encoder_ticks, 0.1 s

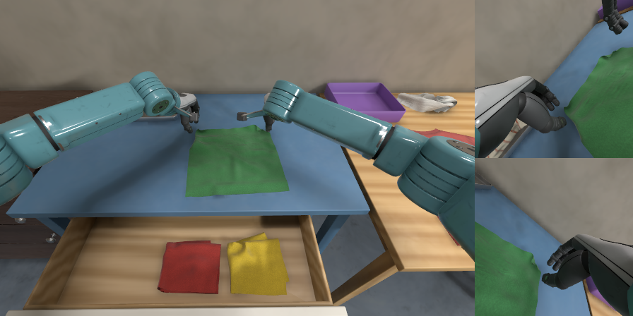R joints 83 16 -77 70 26 -67 68, 717 -93 853, 22 -2 -98, 97 -11 22, 18, tips 16 29 125, 21 62 126, 4 63 126. L joints 88 26 -83 68 49 -49 43, 720 139 847, 14 -3 -99, -97 19 -14, 26, tips 15 -26 125, 21 -67 125, 4 -67 125. Torso joints 218. Base. Head 0 47. Camera 186 0 1271, 68 0 -73, 0 -100 0
2995,2225,1174,2841,2340,1286,2818,18,16,29,125,21,62,126,4,63,126,3047,2340,1105,2826,2605,1489,2537,26,15,-26,125,21,-67,125,4,-67,125,218,0,0,2048,2049,2584

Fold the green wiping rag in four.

2990,2245,1177,2865,2327,1273,2834,16,16,31,124,21,60,125,4,61,125,3046,2362,1108,2888,2581,1454,2580,26,15,-26,125,21,-67,125,4,-67,125,218,0,0,2048,2049,2584
